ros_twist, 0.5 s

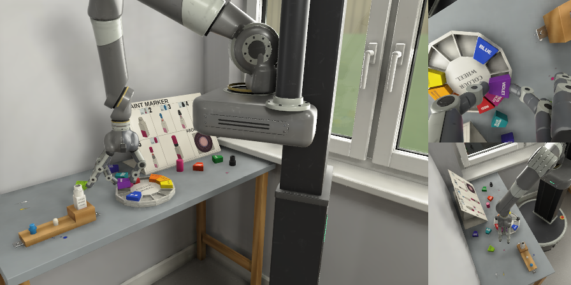R 503 -17 68, 2 2 -100, 80 60 3, 36, tips 0 -32 176, 30 107 171, 0 28 178, -30 94 176. Camera -166 835 541, 35 -88 -31, -93 -37 1

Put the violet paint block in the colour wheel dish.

twist: {linear: {x: 0.002, y: 0.002, z: -0.005}, angular: {x: 0.00, y: 0.00, z: -0.01}}
gripper: {position: 0.022}
thumb: {thumb_x: 0.000, thumb_y: 0.000, thumb_z: 0.000}
index: {index_x: 0.000, index_y: 0.000, index_z: 0.000}
middle: {middle_x: 0.000, middle_y: 0.000, middle_z: 0.000}
ring: {ring_x: 0.000, ring_y: 0.000, ring_z: 0.000}
